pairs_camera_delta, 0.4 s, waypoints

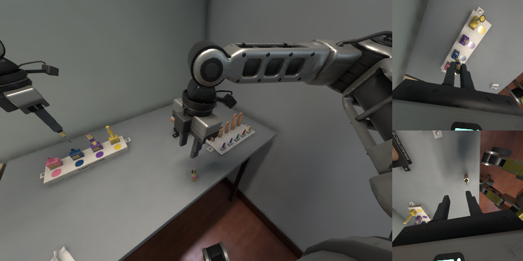R -20 45 351, -19 75 63, 64 58 -50, 38. L -423 -14 390, 6 75 66, 83 34 -45, 13. Base. Head -16 41. Camera 402, 0 -76 -65

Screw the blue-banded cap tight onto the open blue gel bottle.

R: position x=+15 y=+32 z=+4 rotation rx=+0.3 ry=+7.8 rz=-6.9 | L: position x=-6 y=+18 z=+7 rotation rx=-0.7 ry=-2.0 rz=+2.6 grip=-13 | base forward=+0 left=+0 turn_left=+0.0 | head pan=+0.1 tilt=+0.0
